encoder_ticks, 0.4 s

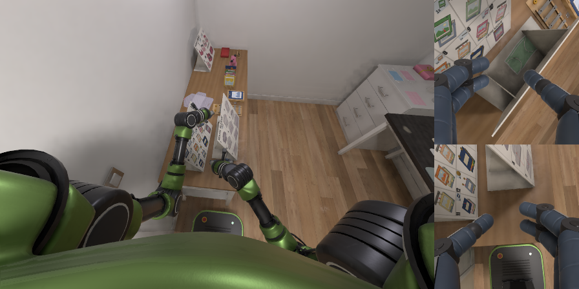R joints -41 -18 131 13 -63 117, 398 12 305, 57 0 -82, 0 -100 0, 30, tips 0 -24 145, 12 23 147, -12 23 147. L joints -5 8 108 30 -60 124, 642 133 335, 50 0 -87, 56 -77 32, 40, tips 0 29 145, 12 -28 147, -12 -28 147. Torso joints 816. Base. Head 6 60. Camera 98 7 1005, 50 5 -87, 10 -99 0
1584,1841,3540,2193,1327,3382,30,0,-24,145,12,23,147,-12,23,147,1994,2134,3280,2389,1368,3463,40,0,29,145,12,-28,147,-12,-28,147,816,0,0,2048,2115,2731

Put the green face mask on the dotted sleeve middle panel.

1584,1840,3541,2193,1328,3383,30,0,-24,146,12,22,146,-12,22,146,1994,2133,3281,2389,1368,3463,40,0,29,145,12,-28,147,-12,-28,147,816,17,0,2048,2114,2731
